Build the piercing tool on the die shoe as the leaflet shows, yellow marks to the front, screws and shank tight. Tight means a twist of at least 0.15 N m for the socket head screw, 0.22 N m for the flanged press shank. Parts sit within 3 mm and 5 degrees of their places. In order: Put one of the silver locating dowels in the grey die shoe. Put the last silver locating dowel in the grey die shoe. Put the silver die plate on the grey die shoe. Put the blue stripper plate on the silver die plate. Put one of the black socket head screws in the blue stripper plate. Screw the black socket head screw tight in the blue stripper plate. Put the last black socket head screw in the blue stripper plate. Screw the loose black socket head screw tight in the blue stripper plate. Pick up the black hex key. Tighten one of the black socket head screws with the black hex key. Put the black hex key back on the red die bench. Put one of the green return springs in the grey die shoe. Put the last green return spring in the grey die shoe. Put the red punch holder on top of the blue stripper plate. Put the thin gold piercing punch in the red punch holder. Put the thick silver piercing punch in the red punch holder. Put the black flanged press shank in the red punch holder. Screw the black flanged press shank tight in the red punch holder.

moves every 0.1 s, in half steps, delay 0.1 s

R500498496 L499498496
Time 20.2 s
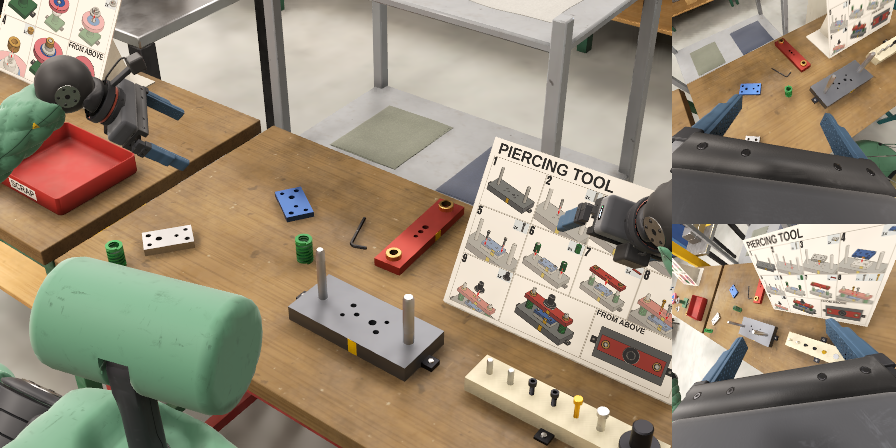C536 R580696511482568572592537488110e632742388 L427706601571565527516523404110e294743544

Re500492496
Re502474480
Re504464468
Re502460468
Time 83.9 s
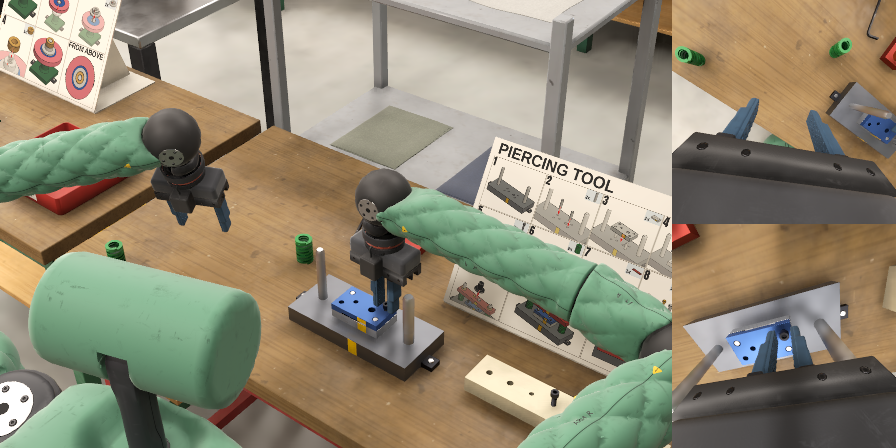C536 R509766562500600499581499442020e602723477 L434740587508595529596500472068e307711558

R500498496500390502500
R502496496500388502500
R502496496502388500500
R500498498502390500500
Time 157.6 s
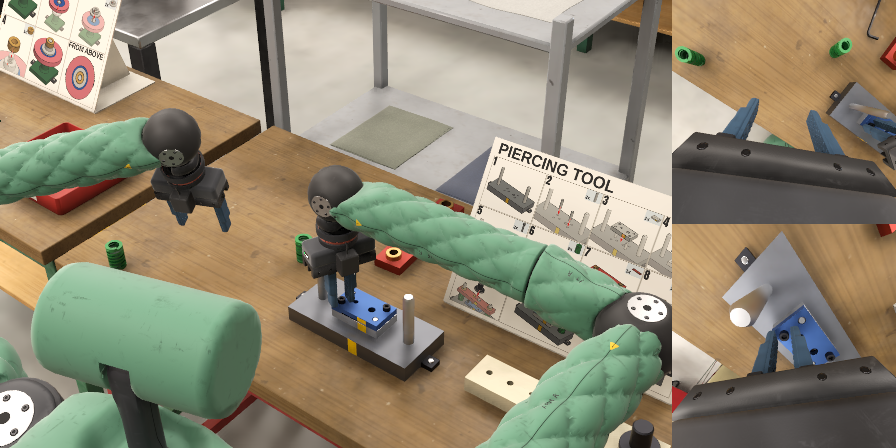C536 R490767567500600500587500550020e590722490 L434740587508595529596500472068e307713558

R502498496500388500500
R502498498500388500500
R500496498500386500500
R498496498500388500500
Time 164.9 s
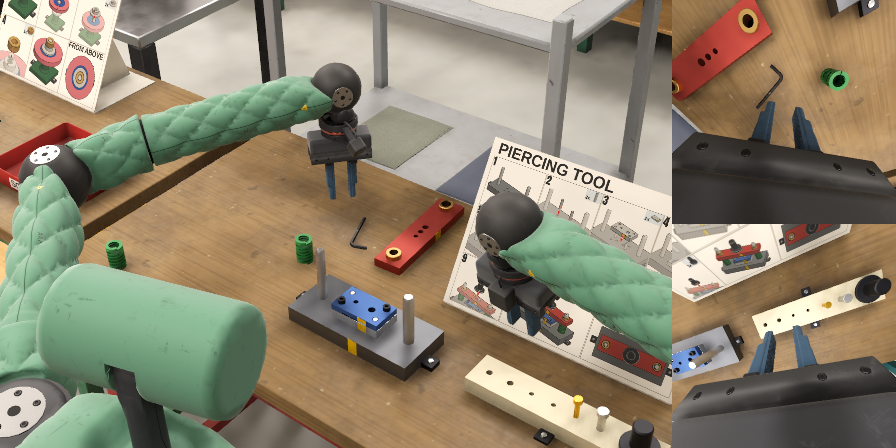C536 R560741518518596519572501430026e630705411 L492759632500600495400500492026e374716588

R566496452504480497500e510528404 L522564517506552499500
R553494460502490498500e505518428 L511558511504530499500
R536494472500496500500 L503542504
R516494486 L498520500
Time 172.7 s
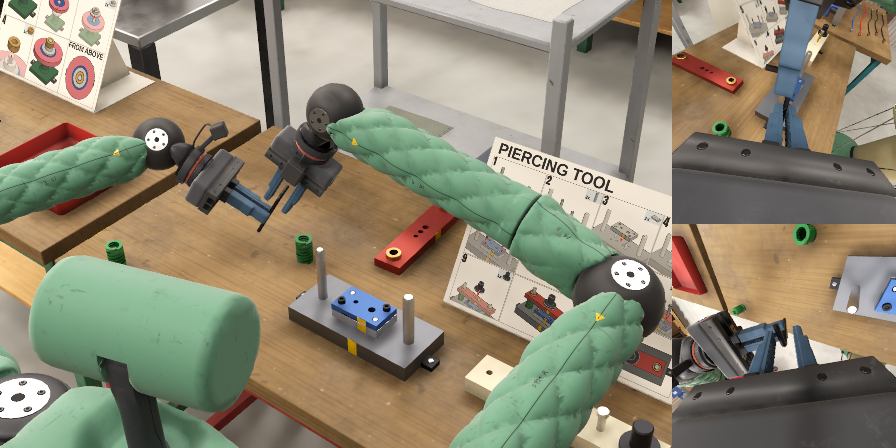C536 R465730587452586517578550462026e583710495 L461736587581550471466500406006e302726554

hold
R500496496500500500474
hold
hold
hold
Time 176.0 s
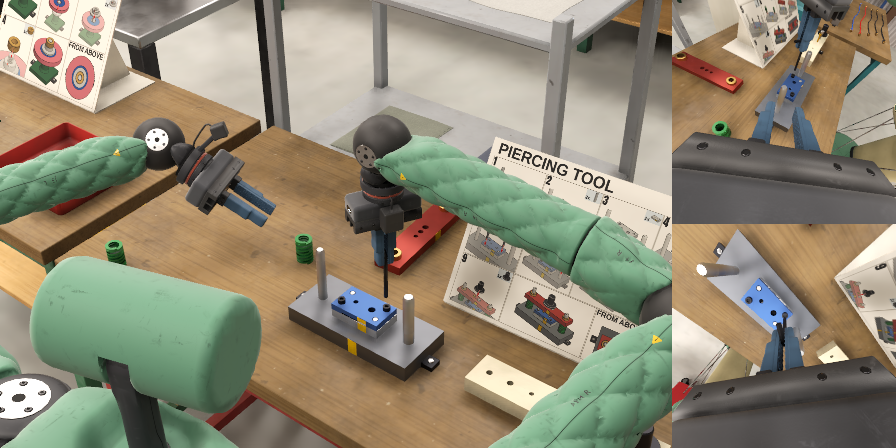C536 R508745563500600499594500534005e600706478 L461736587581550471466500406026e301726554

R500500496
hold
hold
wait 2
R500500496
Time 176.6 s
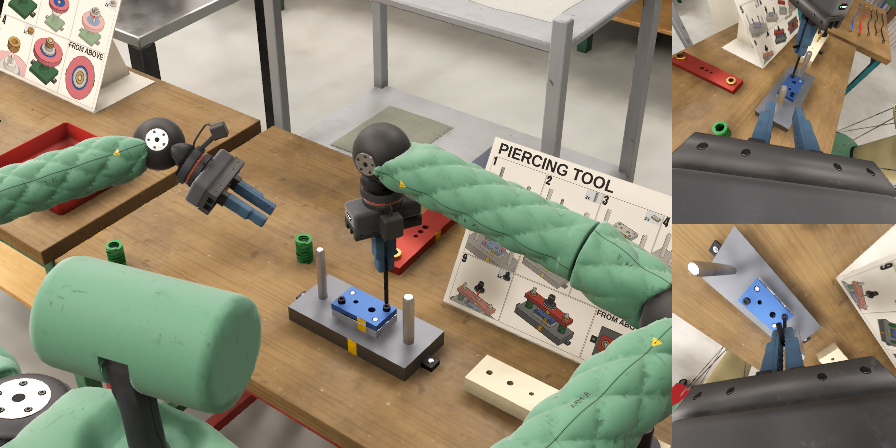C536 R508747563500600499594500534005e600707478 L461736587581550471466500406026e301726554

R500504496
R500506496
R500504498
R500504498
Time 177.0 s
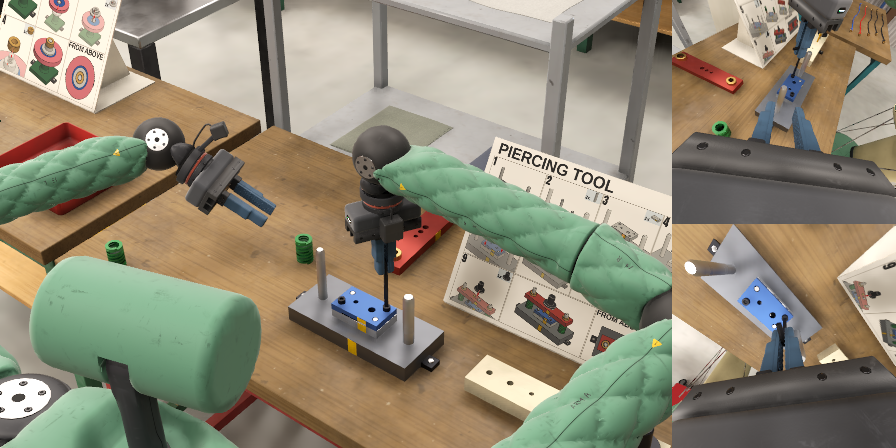C536 R508748563500600499594500534005e600708478 L461736587581550471466500406026e301726554

R500504498500502500500
R502502498500516500500
R504502499500530500500
R504502499500540500500
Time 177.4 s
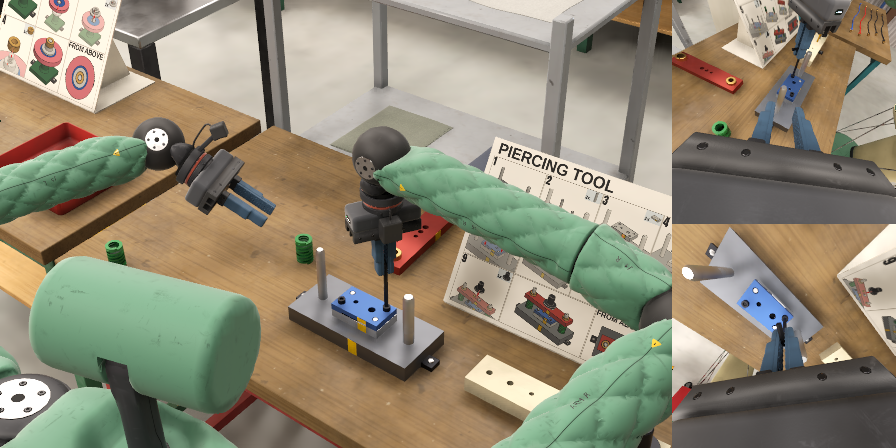C536 R508748563500600499596500527005e600708478 L461736586581550471466500406026e301726554

R504502497500540500500
R502502496500540500500
R503502494500542500500
R501502494500540500500e498494502
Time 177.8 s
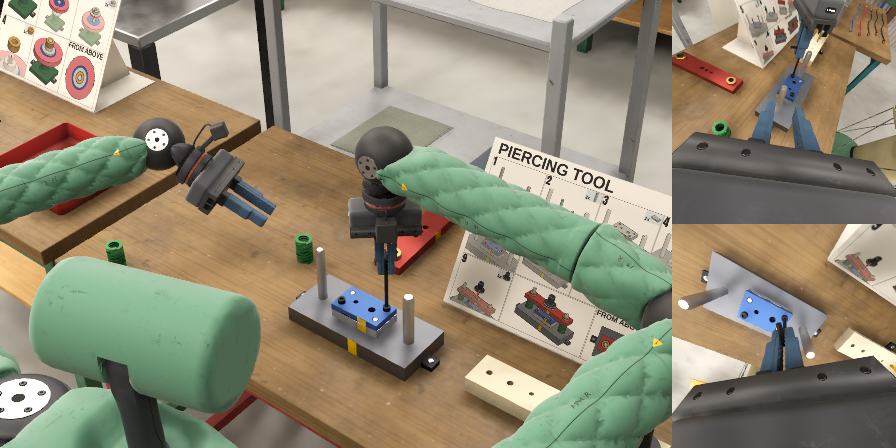C536 R509748563500600499600500499005e601707477 L461736587581550471466500406026e302726554

R500502496500538500500
R500502496500524500500
hold
hold
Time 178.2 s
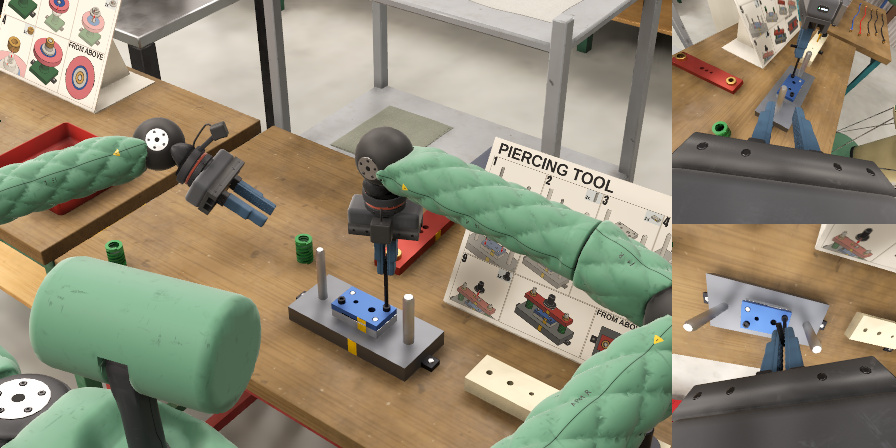C536 R509748563500600500597500477005e601705477 L461736587581550471466500406026e302726554

R500502498498518500500
R500502498498534500500
R502502498500540500500
R504498497502540500500
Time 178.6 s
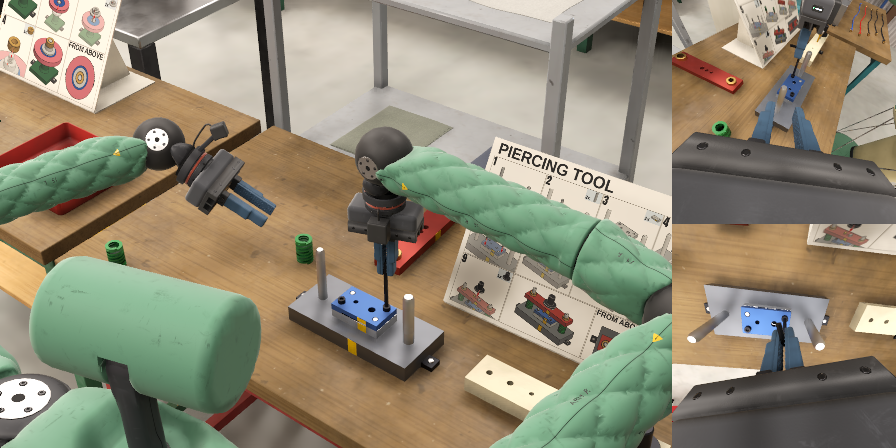C536 R509749563500600499593499462005e601705477 L461736587581550471466500406026e302726554

R505494495502540500500
R505496495502538500500
R502496496500524500500
hold
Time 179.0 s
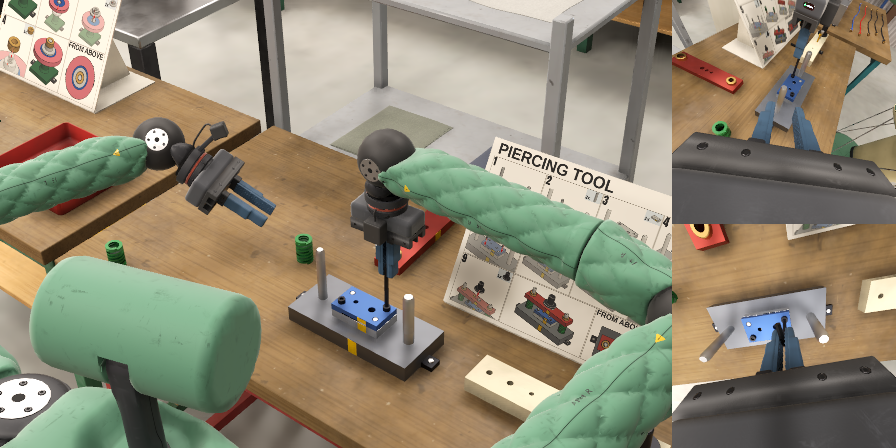C536 R510749563500600499580500440006e601704476 L461736587581550471466500406026e301726554

hold
R500496496502520502500
R500496496502536502500
R500496496500544500500
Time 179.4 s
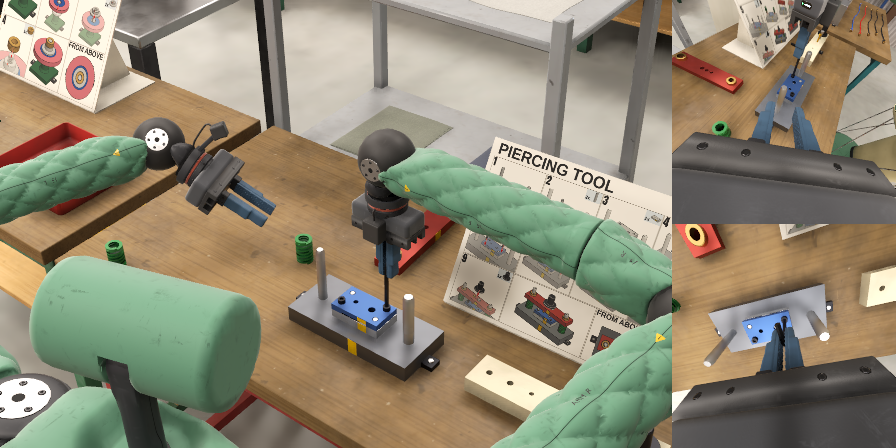C536 R510749563500600499574500433006e601704476 L461736587581550471466500406026e301726554

R500496496500540500500
R500496496502526502500
R500496496502512502500
hold
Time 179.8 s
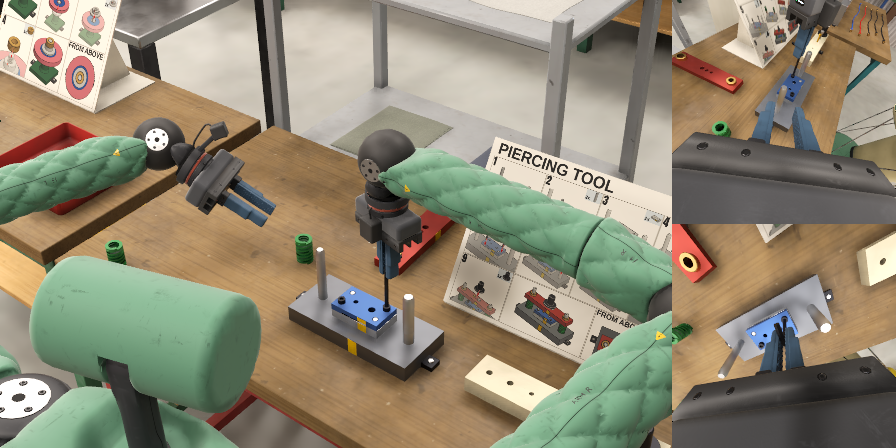C536 R510749562500600499559500419006e601702475 L461736587581550471466500406026e301726554

hold
R498496498500482502500
R498492498500462502500
R494476499502462502500
R488460501500468500500
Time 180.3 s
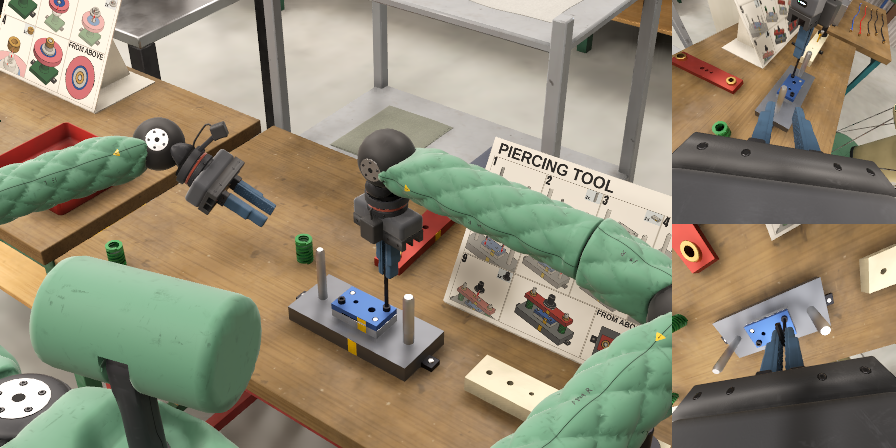C536 R510749562500600499569500428006e601703476 L461736587581550471466500406026e301726554

R475462505500458500500
R465474508500444500500
R461486509500436500500
R458490511500434500500
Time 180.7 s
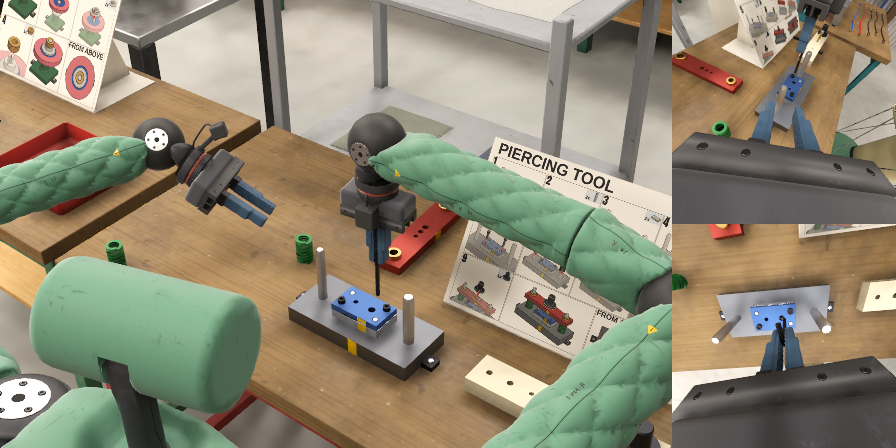C536 R505743564499600499588500453005e598702479 L461736587581550471466500406026e301726554

R459494509500434500500
R457496509502434500500
R457502509502434500500
R461508509500436500500
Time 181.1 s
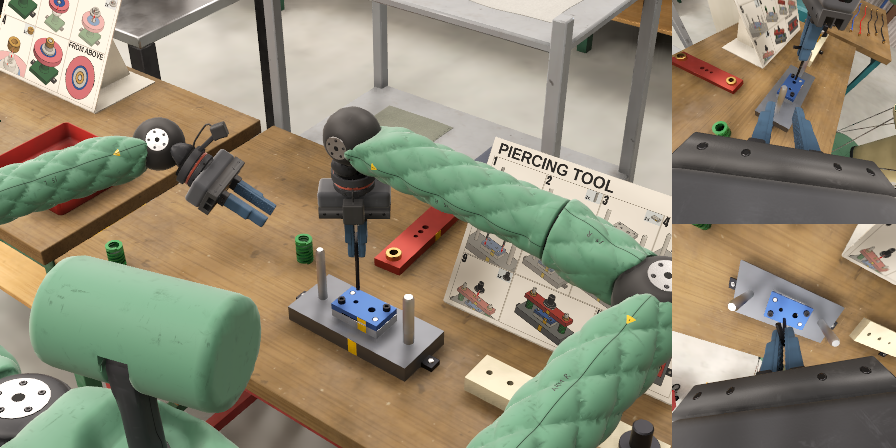C536 R496742567500600499600500499005e592703486 L461736587581550471466500406026e302726554

R473518507500454500500
R484524502500474500500
R494516497502490502500
hold
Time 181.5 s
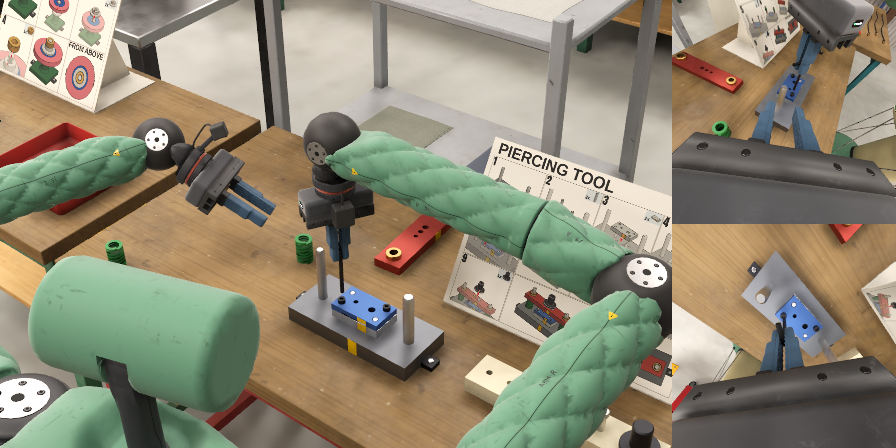C536 R490746569501600499594500533005e588706491 L461736587581550471466500406026e302726554

R502498496500500500500
hold
hold
R500496498
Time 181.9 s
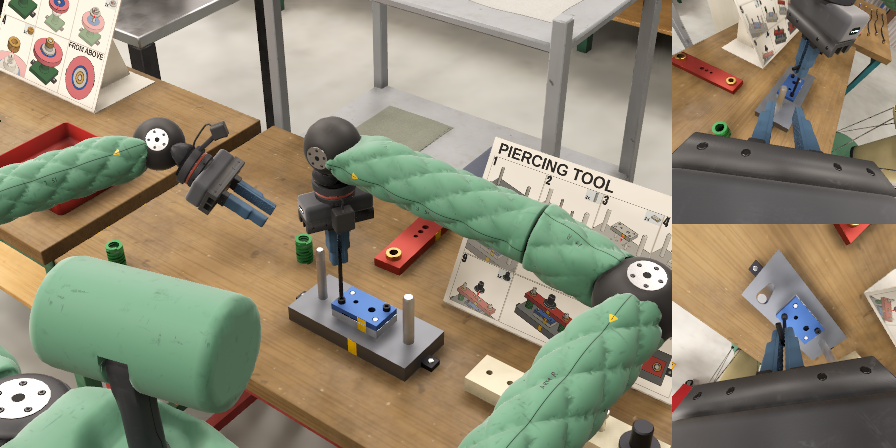C536 R490747568500600499594500534005e588707491 L461736586581550471466500406026e302726554

R500496498
hold
hold
R500500496e493498505
R500504496e493500505 Le508496503
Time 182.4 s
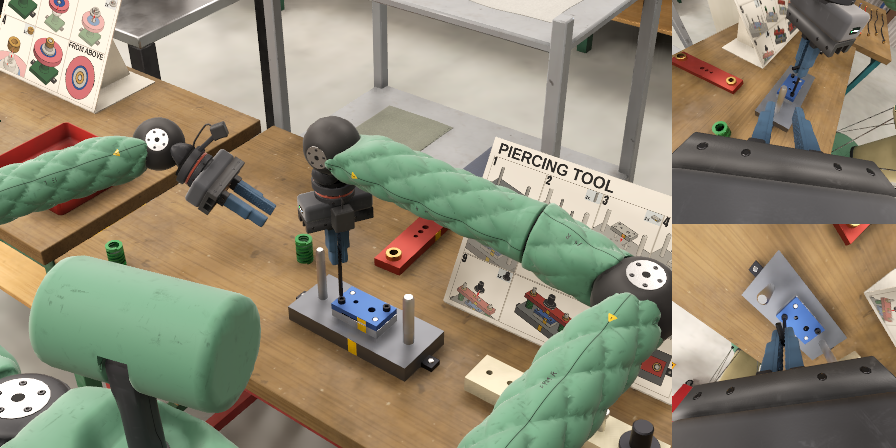C536 R490747569500600499594500534005e588707491 L461736587581550471466500406026e302726554

R500504496e495506505
R500504496500498500500e495512507
R502504498e493514509
R500504498500502500500
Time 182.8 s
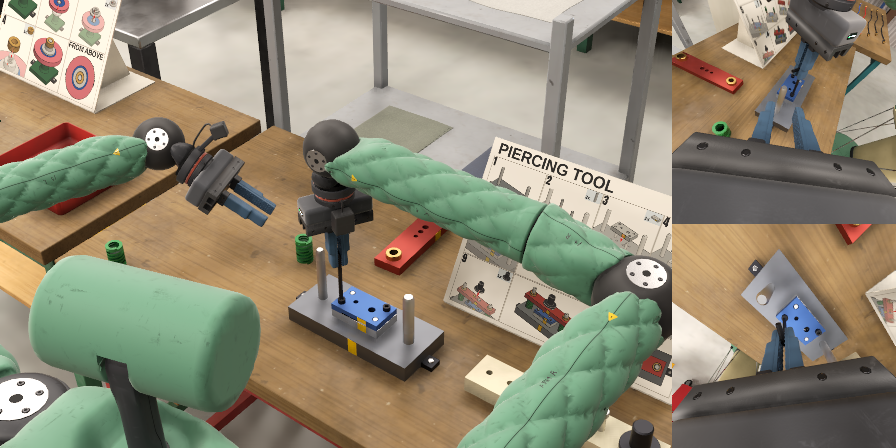C536 R490748568500600499594500535005e588707491 L461736587581550471466500406026e301725554

R502502498500518500500
R502502498502532500500
R504502499502540500500
R504502497500540500500
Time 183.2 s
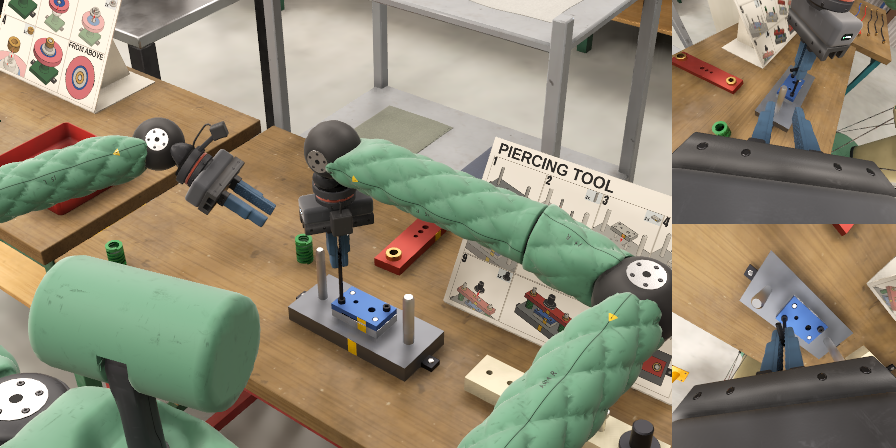C536 R490748569500600499598500521005e588707490 L461736587581550471466500406026e301725554

R502500496500540500500
R502498496500540500500
R500494496500542498500
R500496496500538500500
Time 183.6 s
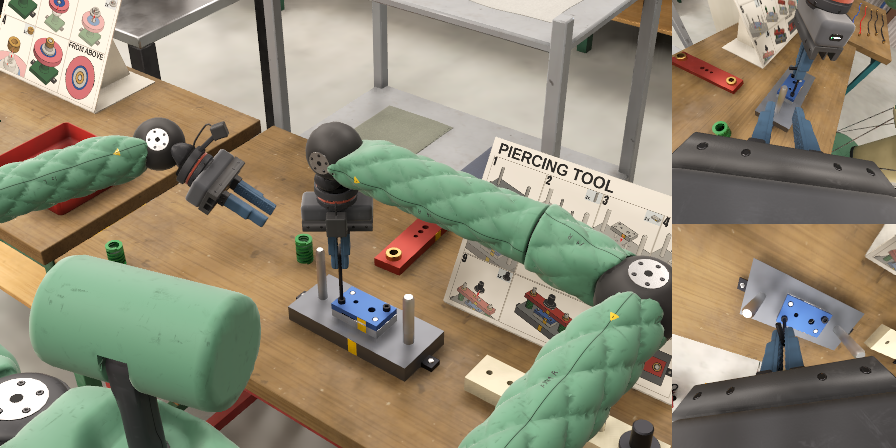C536 R491749569500600499600500492005e588706490 L461736587581550471466500406026e301725554

R500496496500524500500
R500496496500512502500
hold
hold
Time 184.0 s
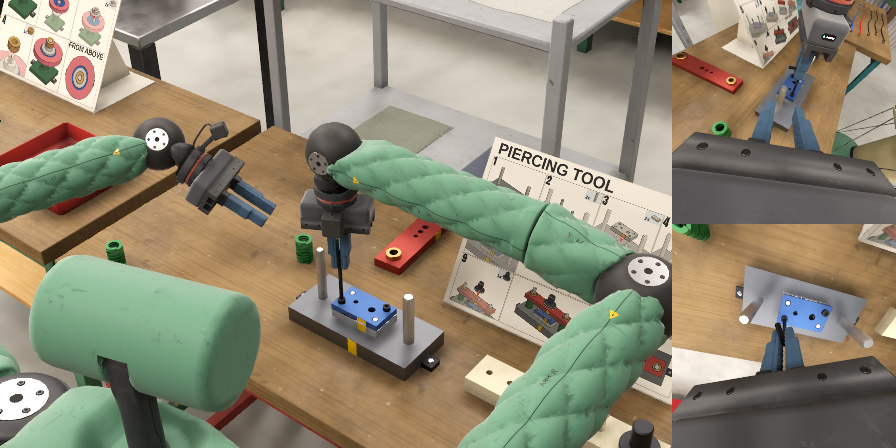C536 R491749569500600499598499478006e588705490 L461736587581550471466500406026e301725554

R500496496500518500500
R502496496500534500500
R502496496500542502500
R502496496500542502500
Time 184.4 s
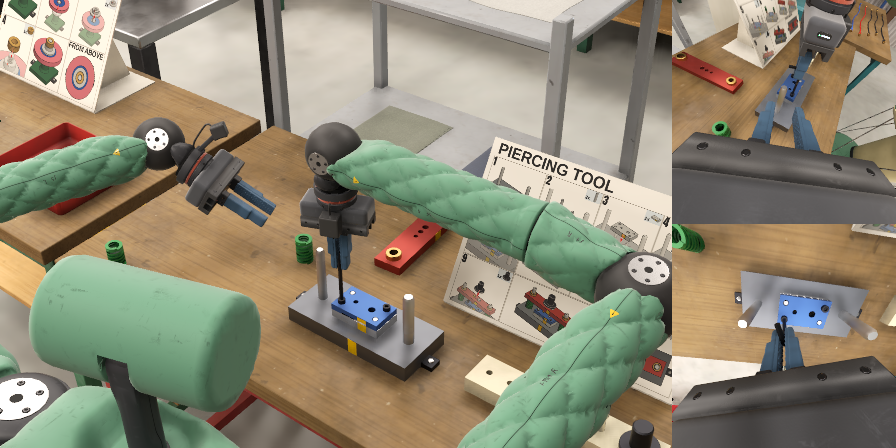C536 R491749568501600499593499464006e588705490 L461736587581550471466500406026e301725554

R502496496500530502500
hold
hold
R500496498500476502500
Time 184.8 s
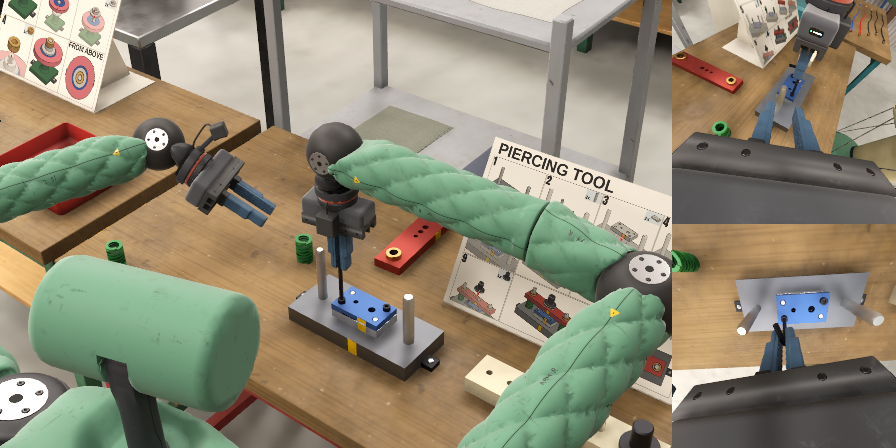C536 R491749568500600499587499451007e589704489 L461736587581550471466500406026e301725554

R498492500500454502500
R498472500502464502500
R498446498501486504500
R494424501504502513500
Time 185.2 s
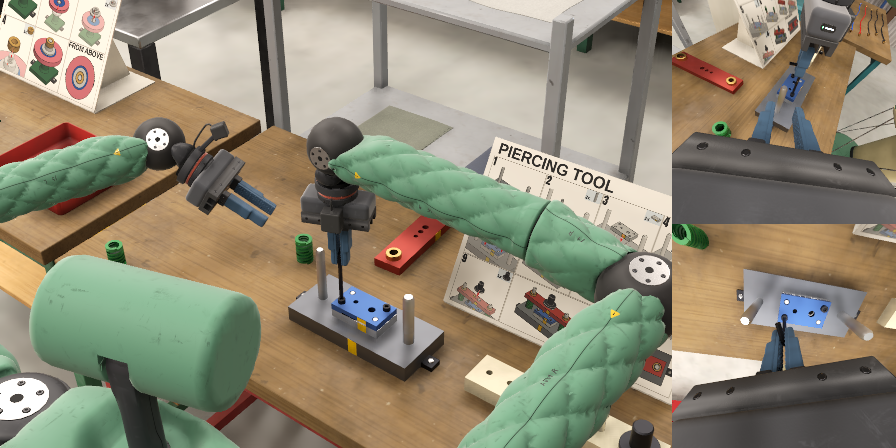C536 R491746569499600499596500472006e588704490 L461736587581550471466500406026e301725554

R487412506505506523500
R474420517506510531500
R460442527508510533500
R445472540510512535500
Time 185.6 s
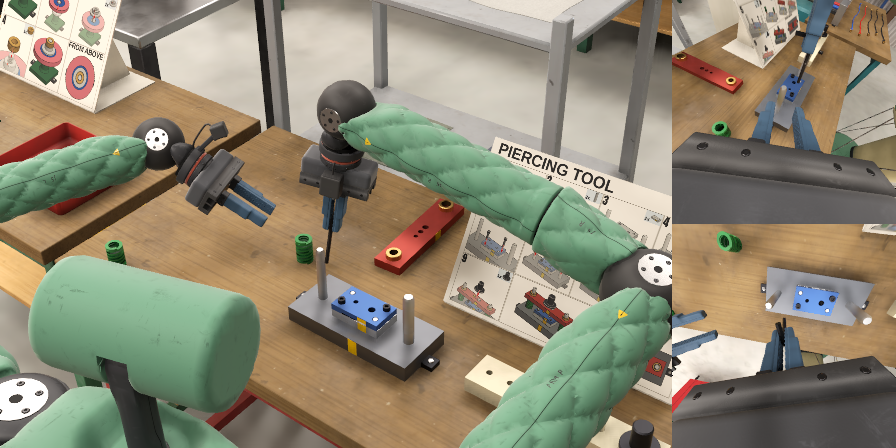C536 R487730572482598503593518467005e589702488 L461736586581550471466500406026e301725554

R438496543510512535500
R438514543510512535500
R443518539510510531500
R452514530509506523500
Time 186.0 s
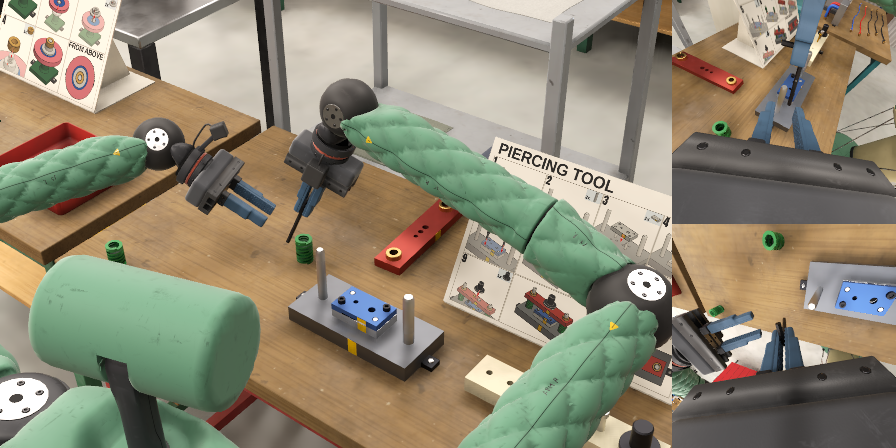C536 R474730581460591511582542462005e587711492 L461736587581550471466500406026e301725554

R463506524506504513500
R472496515503502506500
R477490507
R484488502
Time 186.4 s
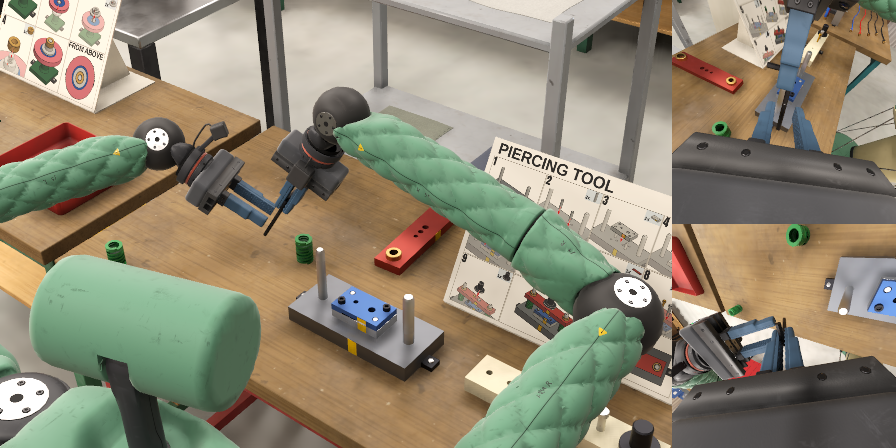C536 R467731586452586516577550461005e584717495 L461736587581550471466500406026e301725554

R488488501
hold
hold
hold
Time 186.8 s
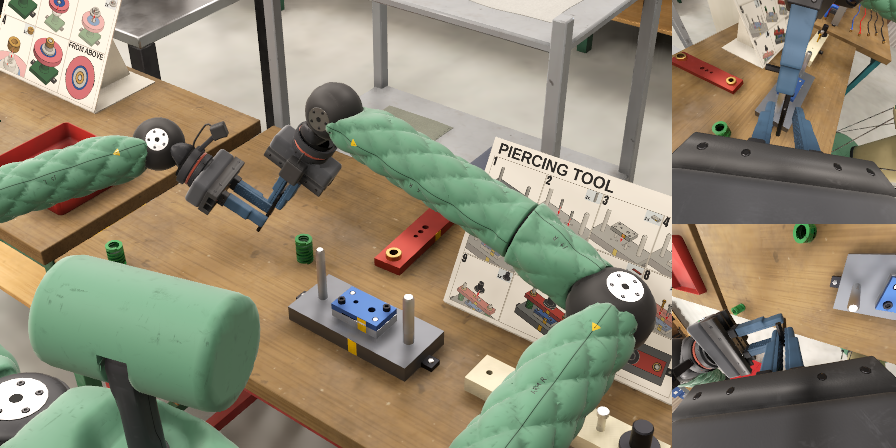C536 R465730587452586516577550461005e582716497 L461736587581550471466500406026e301725554

L500496496500500500474
hold
hold
hold
hold
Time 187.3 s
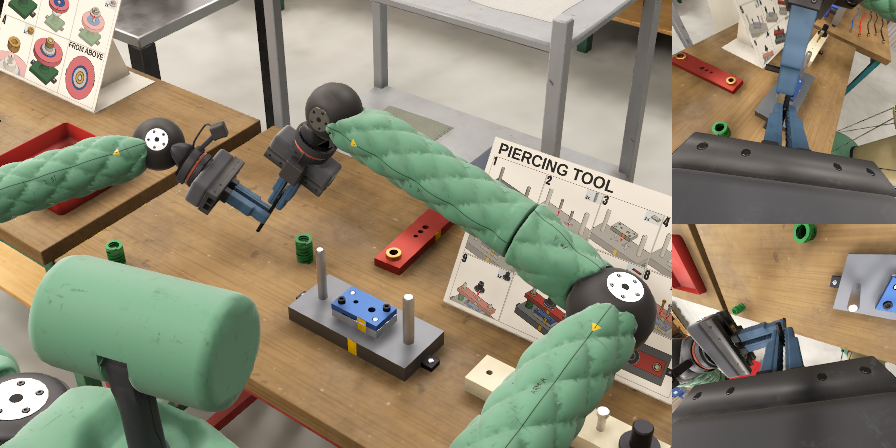C536 R465730587452586516577550461005e582716497 L461736587581550471466500406006e301725553

hold
hold
hold
R500496496500500500521
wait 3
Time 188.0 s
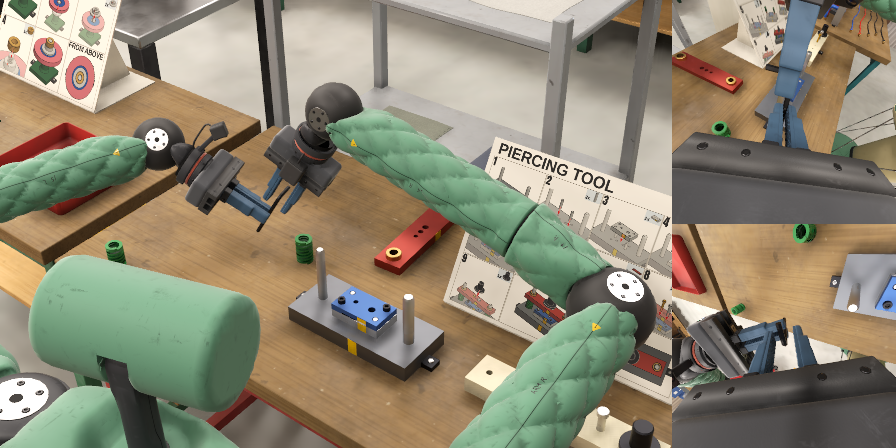C536 R465730587452586516577550461026e582716497 L461736586581550471466500406006e301725554

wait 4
R504490497
R511476493
R519462490 L509498507502502502500
R526450489 L523504525503508504500
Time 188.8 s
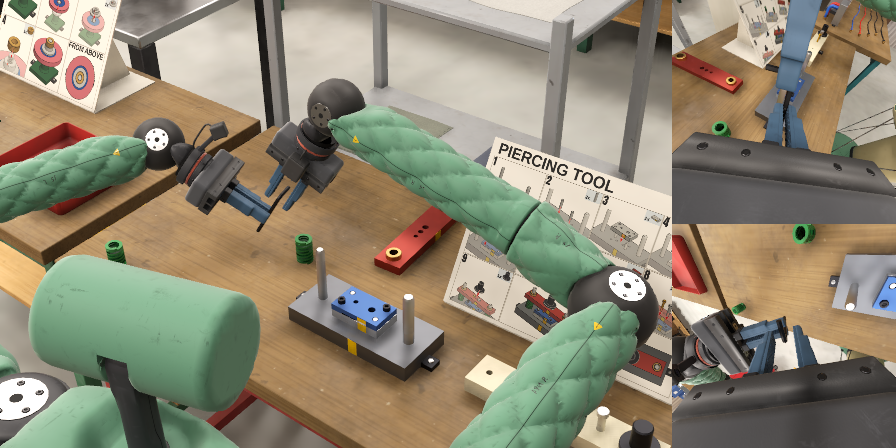C536 R466727586452586515577550461026e582715497 L461736587581550471466500406006e301725554

R536458482 L537510545506520513500
R546478473 L547516560511538524500
R558498459500502496500 L552518565516550530500
R573506445503502492500 L556520565522556531500
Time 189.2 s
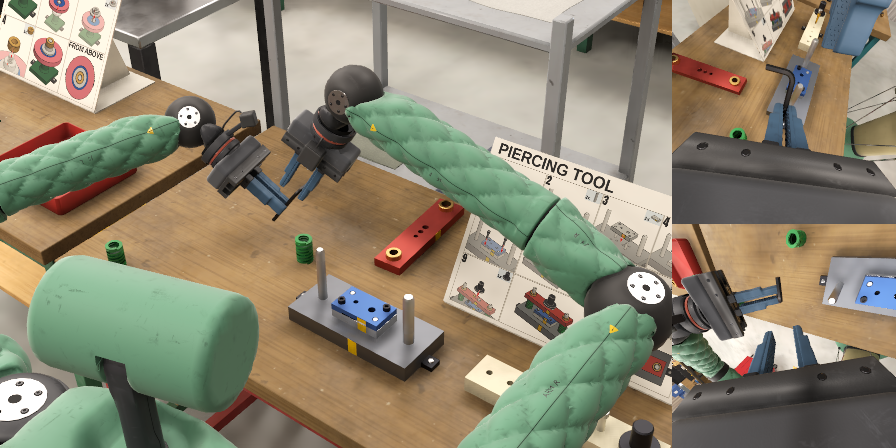C536 R474721582452587516578550461026e587712492 L469739597568561459448500414006e315726565

R583506436503504488500 L551520563527556529500
R587508430502506486500 L549522562531556528500e655480568
R585510430502506484500 L549526562533556524500e648478555
R585514432502506482500 L547532560536556521500e642480544
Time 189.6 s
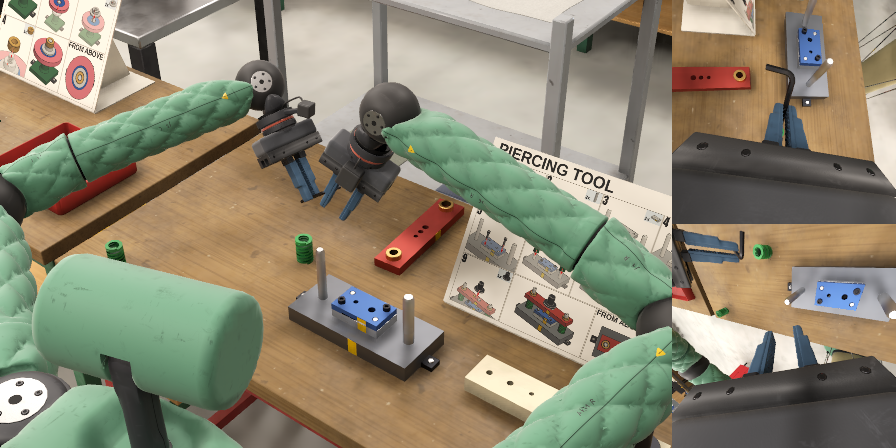C536 R491723570461590519580544459026e600711479 L480745612535580451419500442006e345723581

R587514434500506482500e551490430 L547538560536558517500e633484533
R589514434500506482500 L545540560539556513500
R589514432502506482500 L541546558541558511500
R589518432502506482500 L538554551541558507500
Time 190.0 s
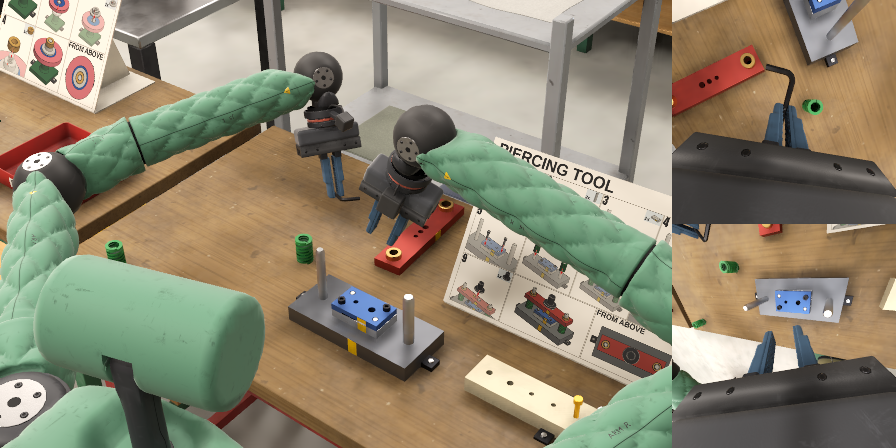C536 R510727556474594522583534456026e611708463 L490753625508593465402501479006e370719588

R587516434500506482500 L533562544540556501500
R589516432500506482500 L529572540541556497500
R585516434500506482500 L522576531535548494500
R589516434500506482500e532506417 L516578518525534495500e514528504
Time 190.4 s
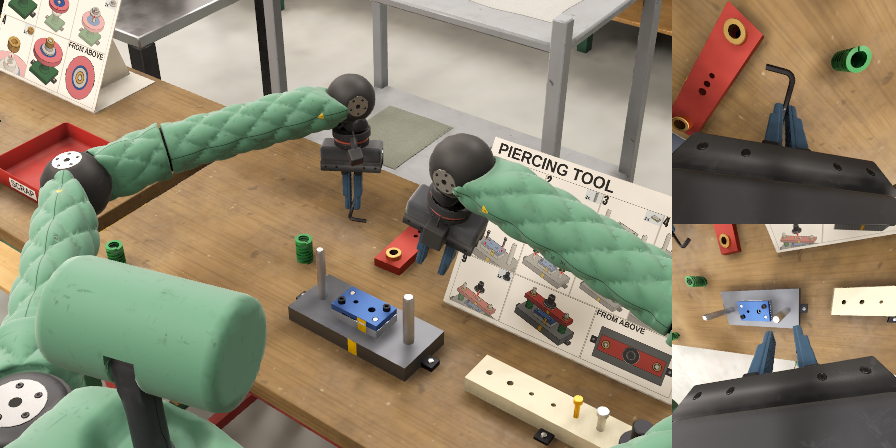C536 R528731542486596524585524453026e621709445 L497768634498600491402500520006e380720589

R587516434500506482500e531502413 L507568509515520496500
R587516434500508482500 L502550502
R587516434500508482500 L498530498
R591516433500506482500 L498512498
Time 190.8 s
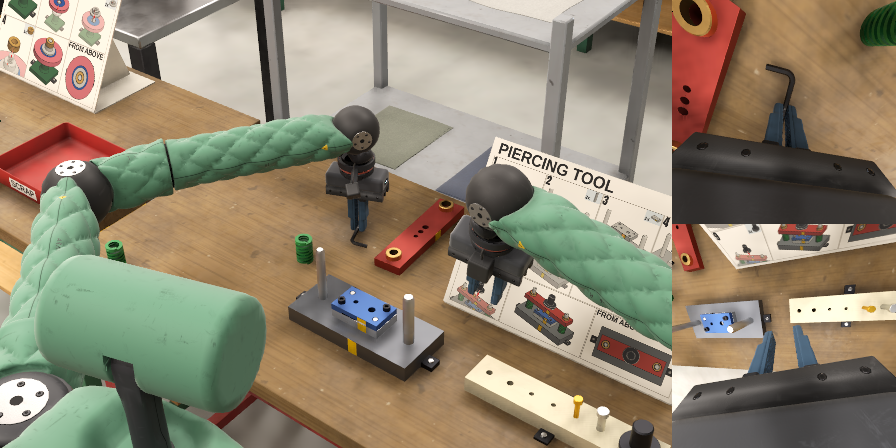C536 R547735529500597525585513448026e628708425 L498781636500600500405500532006e380724589

R589514432500506482500
R585512434500506484500e513514413 L500498498
R582508440500506486500e511512413
R569506448499504490500e508510422
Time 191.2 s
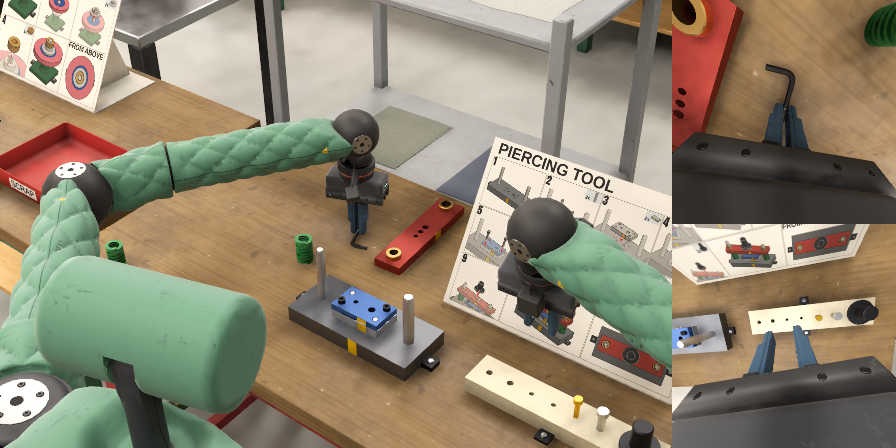C536 R565739515513596525583504445026e632711404 L498782636500600500405500532006e380725589

R556502457
R542500467
R527498479500500498500
hold
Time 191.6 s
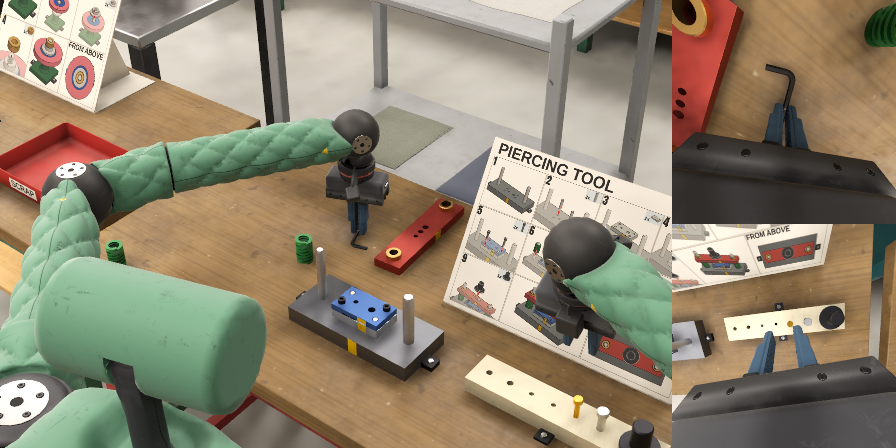C536 R577740507516595525583501444026e632713389 L498782636500600500405500532006e380725589

hold
hold
hold
hold
R494498501
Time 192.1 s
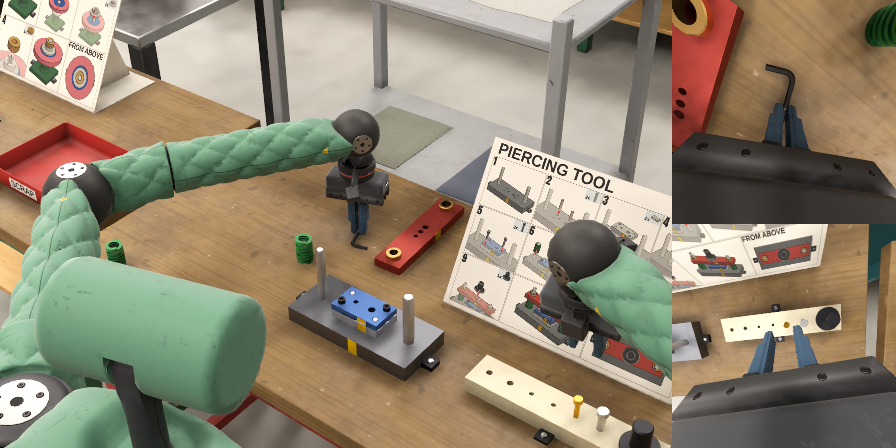C536 R578740506517595525583500444026e632713387 L498782636500600500405500532006e380725589

hold
hold
hold
L498498500500500500540
L498498500500500500540
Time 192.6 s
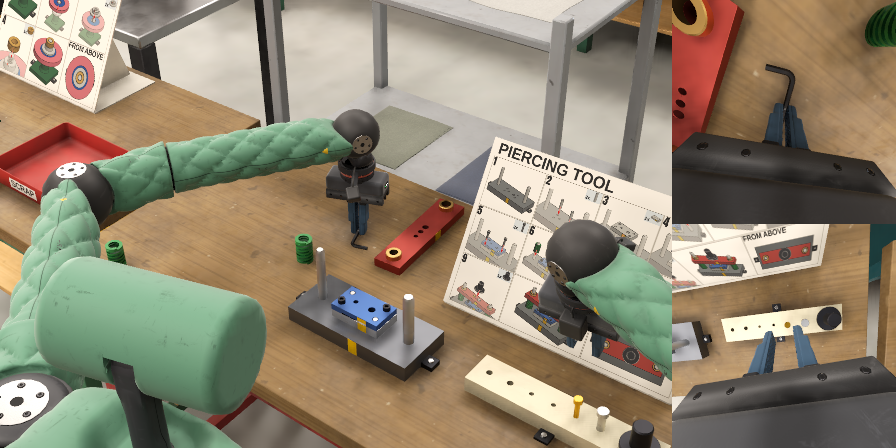C536 R577740507517595525583500444026e632713388 L498782636500600500405500532006e380725589

L498498498500500500540
L498498498502500500540
L498496500500500500519
hold
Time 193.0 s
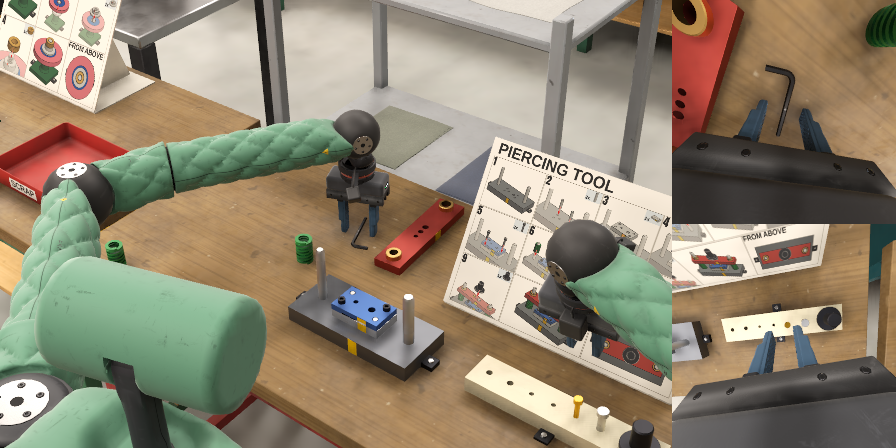C536 R577740507517595525583500444026e632713388 L498782636500600500405500532046e380725589

hold
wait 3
L496490498500498500500
L493468495500488500500
L489450493498472500500
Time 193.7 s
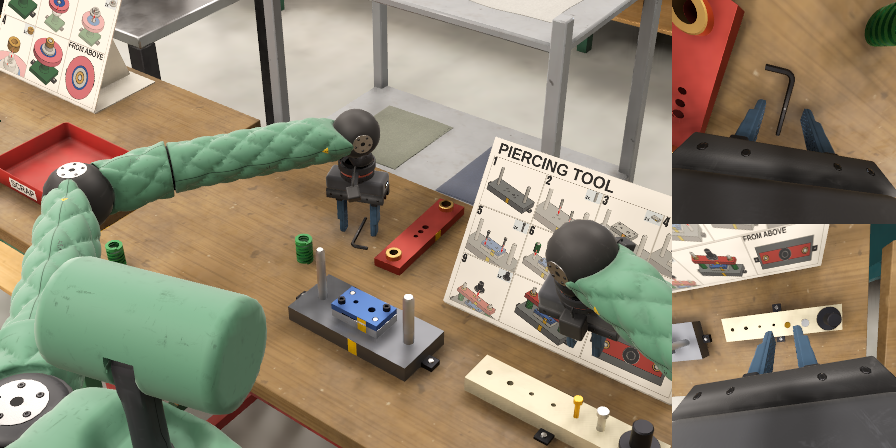C536 R577740507517595525583500444026e632713388 L498782636500600499405500531050e380725589

L486450486494442499500
L478460481490418501500
L474468481488408499500
L472470480488408497500
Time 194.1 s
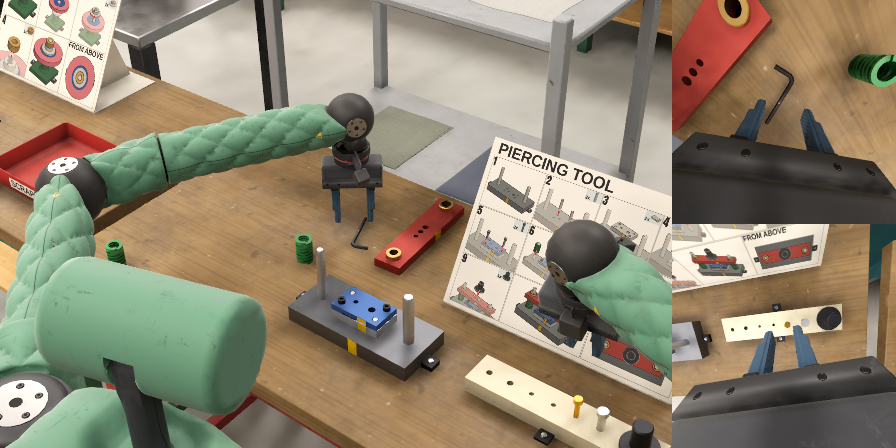C536 R577740506517595525583500444026e632713388 L495773633500600496400500493050e377722589

L472472478489408495500e470498496
L470472478489404493500e461498493
L473474476491406491500e453500490
L469478476493406491500e447502487
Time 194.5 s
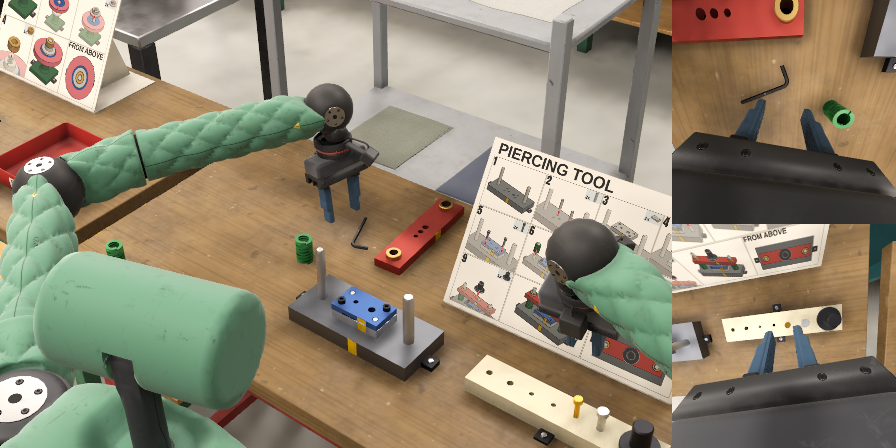C536 R577739507517595525583500444026e632712387 L490767629509599491427500432050e367721587

L471472476495406489500
L471474476495408489500
L471478474498408488500
L469480474499404488500
